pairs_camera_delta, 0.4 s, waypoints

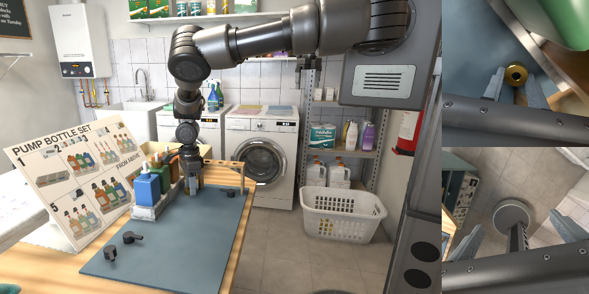R 395 -279 1199, 2 95 32, 86 -18 47, 110. L -104 146 918, 1 95 32, -37 -29 88, 35. Base. Camera 453, -1 -95 -32

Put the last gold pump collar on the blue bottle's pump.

R: position x=+0 y=+0 z=+0 | L: position x=-5 y=-136 z=-47 rotation rx=-0.3 ry=-2.7 rz=-1.3 grip=-12 | base forward=+0 left=+0 turn_left=+0.0
